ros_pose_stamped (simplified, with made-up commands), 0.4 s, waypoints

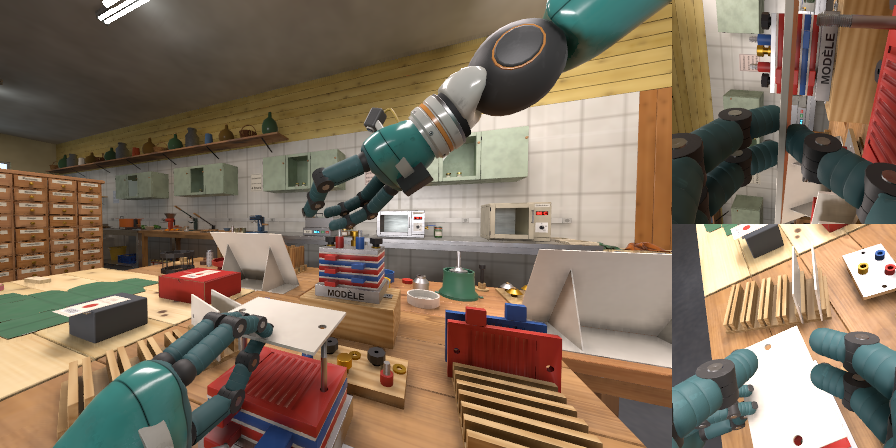R 502 20 301, 41 74 -53, 78 -58 -22, 30, tips 0 -24 145, 12 23 146, -12 23 146. L 450 99 155, 93 -35 10, 10 -2 -100, 0, tips 0 7 145, 12 -8 146, -12 -8 146. Base. Head 1 1. Camera 198 1 293, 100 1 -3, 1 -100 0
right_pose: {position: {x: 0.5020, y: 0.0204, z: 0.3013}, orientation: {x: -0.805, y: -0.343, z: -0.380, w: 0.300}}
right_gripper: {position: 0.0297}
right_thumb: {thumb_x: 0.0000, thumb_y: -0.0239, thumb_z: 0.1451}
right_index: {index_x: 0.0115, index_y: 0.0226, index_z: 0.1462}
right_middle: {middle_x: -0.0115, middle_y: 0.0232, middle_z: 0.1460}
left_pose: {position: {x: 0.4505, y: 0.0987, z: 0.1553}, orientation: {x: -0.379, y: 0.554, z: -0.607, w: 0.425}}
left_gripper: {position: 0.0000}
left_thumb: {thumb_x: 0.0000, thumb_y: 0.0073, thumb_z: 0.1445}
left_index: {index_x: 0.0115, index_y: -0.0078, index_z: 0.1461}
left_middle: {middle_x: -0.0115, middle_y: -0.0078, middle_z: 0.1461}
base: {forward: 0.0000, left: 0.0000, turn_left: 0.000}
head: {pan: 0.014, tilt: 0.025}

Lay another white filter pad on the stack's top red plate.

right_pose: {position: {x: 0.5019, y: 0.0202, z: 0.3011}, orientation: {x: -0.806, y: -0.339, z: -0.378, w: 0.304}}
right_gripper: {position: 0.0299}
right_thumb: {thumb_x: 0.0000, thumb_y: -0.0240, thumb_z: 0.1451}
right_index: {index_x: 0.0115, index_y: 0.0227, index_z: 0.1462}
right_middle: {middle_x: -0.0115, middle_y: 0.0233, middle_z: 0.1460}
left_pose: {position: {x: 0.4532, y: 0.0975, z: 0.1460}, orientation: {x: -0.380, y: 0.563, z: -0.600, w: 0.422}}
left_thumb: {thumb_x: 0.0000, thumb_y: -0.0127, thumb_z: 0.1335}
left_index: {index_x: 0.0115, index_y: 0.0087, index_z: 0.1376}
left_middle: {middle_x: -0.0115, middle_y: 0.0087, middle_z: 0.1376}
base: {forward: -0.0001, left: 0.0004, turn_left: 0.000}
